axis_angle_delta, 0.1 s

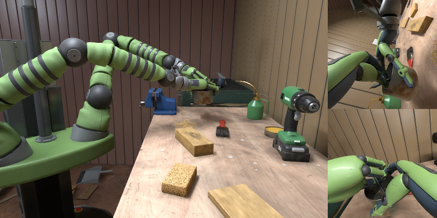R 385 626 132, -27 78 -57, 86 46 22, 89, tips 15 -12 146, 23 91 144, 5 92 143. L 390 642 162, 62 44 -65, -77 51 -38, 8, tips 14 -29 147, 23 -52 145, 6 -52 144. Camera 1052 -286 335, -70 67 -24, 69 72 0

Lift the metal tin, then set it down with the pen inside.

right position: 0.0 0.0 0.0; gripper: 4.8; thumb: 0.1 2.7 0.2; index: -0.2 -1.9 -0.2; middle: 0.1 -1.0 -0.1
left position: 0.0 0.0 0.0; gripper: 1.1; thumb: 0.0 0.2 0.0; index: 0.0 -0.2 0.0; middle: 0.0 -0.2 0.0
